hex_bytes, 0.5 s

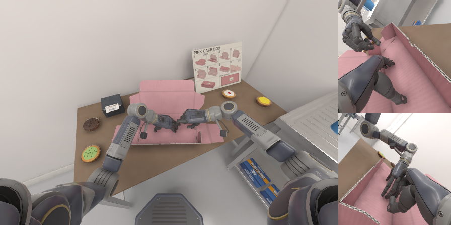R 71 551 366, -50 86 11, -87 -49 -8, 27, tips 16 18 106, 16 76 107, 6 43 75, -10 40 66, -21 39 59. L -21 615 379, 1 98 18, -100 2 -1, 96, tips 16 12 122, 21 -103 125, 4 -107 125, -13 -106 122, -28 -104 103. Base. Head 0 50. Camera 629, 0 77 64, 100 0 0

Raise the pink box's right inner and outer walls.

7C47B45DB800800800B98800800800800800800800800800800800800800800800800800800800800800184800800800800800800800800800800800800800800800800800800800800
